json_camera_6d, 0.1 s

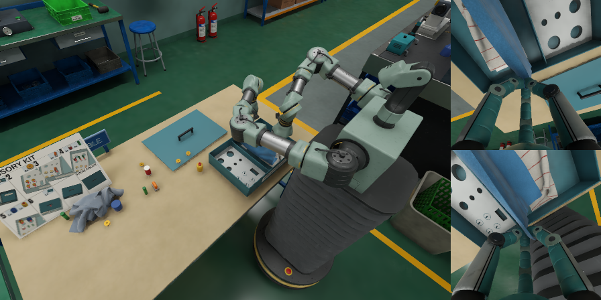R 262 -27 1163, -6 64 77, 93 31 -19, 0, tips 0 -8 148, 9 5 150, -5 1 147. L 115 -152 1255, -6 64 77, -66 55 -51, 0, tips 0 4 148, 5 -6 147, -10 -5 148. Base. Camera 1062, 5 -64 -77
{"right": {"position": [0.262, -0.027, 1.163], "rotation": [0.358, -0.705, 0.612, 0.932, 0.310, -0.187], "gripper": 0.000, "thumb": [0.000, -0.008, 0.148], "index": [0.009, 0.005, 0.150], "middle": [-0.005, 0.001, 0.147]}, "left": {"position": [0.115, -0.152, 1.255], "rotation": [0.751, 0.534, -0.389, -0.658, 0.554, -0.510], "gripper": 0.000, "thumb": [0.000, 0.004, 0.148], "index": [0.005, -0.006, 0.147], "middle": [-0.010, -0.005, 0.148]}, "base": [0.000, 0.000, 0.000]}

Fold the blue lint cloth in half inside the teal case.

{"right": {"position": [0.281, -0.056, 1.153], "rotation": [0.357, -0.705, 0.612, 0.932, 0.309, -0.188], "gripper": 0.007, "thumb": [0.000, 0.006, 0.140], "index": [-0.014, -0.008, 0.136], "middle": [0.011, -0.007, 0.136]}, "left": {"position": [0.134, -0.182, 1.245], "rotation": [0.750, 0.534, -0.389, -0.659, 0.554, -0.509], "gripper": 0.004, "thumb": [0.000, -0.011, 0.140], "index": [-0.009, 0.005, 0.137], "middle": [0.008, 0.005, 0.137]}, "base": [0.000, 0.000, 0.000]}
